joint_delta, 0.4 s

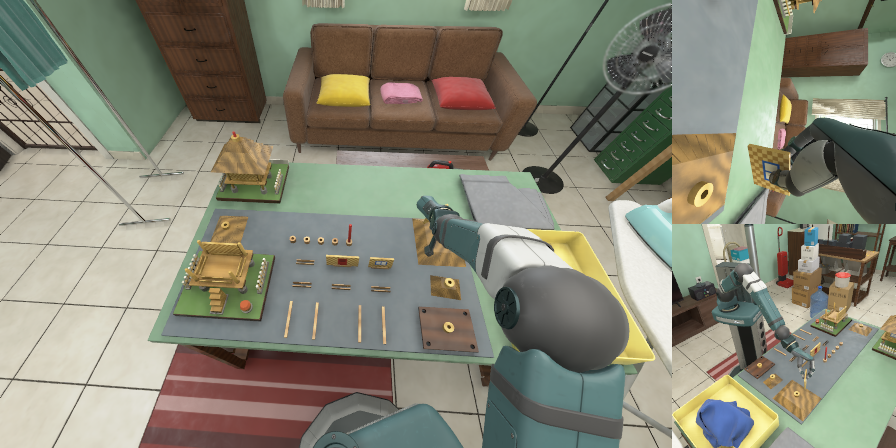R joints -61 49 89 -15 -57, 428 630 152, 68 20 -70, -23 97 5, 1, tips 15 37 124, 21 54 125, 4 53 126. Torso joints 655. Base. Head 71 54. Camera -36 241 803, 18 55 -81, 95 -32 0

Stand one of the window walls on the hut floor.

R498500499500501499t501513496i500494498m500495498 B500500615
